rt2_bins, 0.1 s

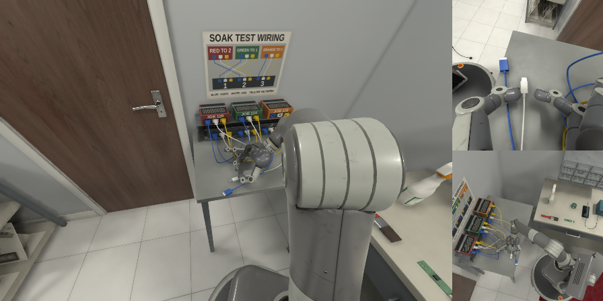R 461 269 37, -31 57 -76, 82 57 10, 23, tips 0 -24 158, 30 125 157, 0 22 160, -30 125 157. Base. Head 17 41. Camera 37 206 559, 71 20 -67, 28 -96 1

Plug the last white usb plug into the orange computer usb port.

0 126 129 122 128 127 128 213 128 128 128 128 128 128 128 128 128 128 128 128 128 128 128 128 128
